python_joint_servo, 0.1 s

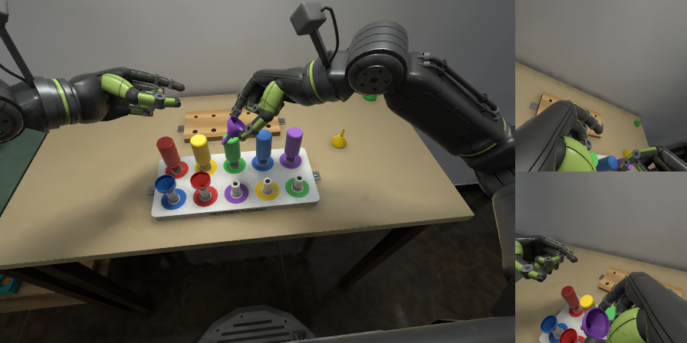R joints 65 42 -50 122 75 -67 74, 420 -10 195, -23 67 -71, 96 27 -6, 22, tips 15 20 124, 15 69 125, 7 45 63, -10 43 56, -22 42 51. L joints 49 59 -35 125 80 -48 97, 452 92 239, -2 -97 -26, -96 -5 28, 36, tips 15 -12 124, 15 -82 125, 6 -44 74, -10 -40 66, -21 -39 59. Torso joints 345. Base. Camera 96 -7 485, 60 -6 -80, -10 -99 0
right.servo_j([1.137, 0.730, -0.873, 2.135, 1.302, -1.162, 1.286])
right.gripper.move(0.022)
right.move_thumb(0.015, 0.020, 0.124)
right.move_index(0.015, 0.069, 0.125)
right.move_middle(0.007, 0.045, 0.063)
right.move_ring(-0.010, 0.043, 0.056)
right.move_little(-0.022, 0.042, 0.051)
left.servo_j([0.856, 1.022, -0.615, 2.183, 1.404, -0.835, 1.688])
left.gripper.move(0.036)
left.move_thumb(0.015, -0.012, 0.124)
left.move_index(0.015, -0.082, 0.125)
left.move_middle(0.006, -0.044, 0.074)
left.move_ring(-0.010, -0.040, 0.066)
left.move_little(-0.021, -0.039, 0.059)
torso.move(0.345)
base.move(0.000, 0.000, 0.000)

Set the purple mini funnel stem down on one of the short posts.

right.servo_j([1.208, 0.687, -0.927, 2.137, 1.276, -1.248, 1.221])
right.gripper.move(0.006)
right.move_thumb(0.016, 0.029, 0.123)
right.move_index(0.017, 0.060, 0.123)
right.move_ring(-0.010, 0.043, 0.055)
right.move_little(-0.021, 0.042, 0.051)
